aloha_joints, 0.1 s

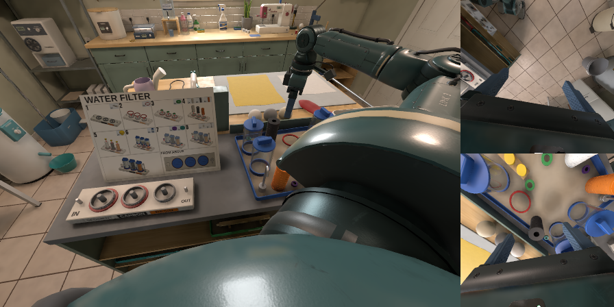R joints 65 98 -63 88 94 -92 -31, 326 -603 1076, 1 2 -100, -37 93 1, 98. L joints 143 84 -113 111 -74 115 -150, 330 419 1206, 0 0 -100, 0 100 0, 110. Torso joints 473. Base. Head -45 46. Camera 86 -57 1403, 49 -49 -72, -71 -71 0
[2.491, 1.472, -1.980, 1.944, -1.290, 2.006, -2.623, 1.00, 1.140, 1.709, -1.093, 1.532, 1.644, -1.613, -0.544, 0.89, 0.473, 0.000, 0.000, 0.000, -0.784, 0.798]

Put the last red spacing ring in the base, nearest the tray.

[2.490, 1.470, -1.981, 1.944, -1.290, 2.006, -2.623, 1.00, 1.102, 1.717, -1.140, 1.391, 1.657, -1.534, -0.670, 0.89, 0.473, 0.000, 0.000, 0.000, -0.782, 0.798]
